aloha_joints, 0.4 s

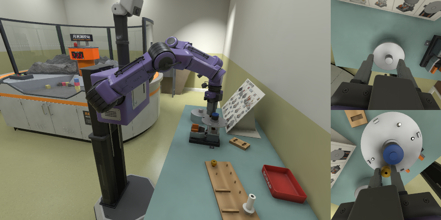R joints 130 -13 43 66 -3 -83 112, 525 66 152, 0 0 -100, -65 -76 0, 24. L joints 149 34 25 96 -20 -83 49, 520 282 181, 0 0 -100, -1 -100 0, 56. Torso joints 724. Base. Camera 466 -782 507, -22 89 -40, 97 24 2
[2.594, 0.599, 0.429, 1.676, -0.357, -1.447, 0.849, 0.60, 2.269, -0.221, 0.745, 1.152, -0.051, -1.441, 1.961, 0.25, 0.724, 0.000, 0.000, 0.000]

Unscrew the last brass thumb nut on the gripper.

[2.595, 0.599, 0.429, 1.680, -0.359, -1.445, 0.851, 0.60, 2.144, -0.101, 0.963, 1.166, -0.305, -1.540, 1.088, 0.00, 0.725, 0.000, 0.000, 0.000]
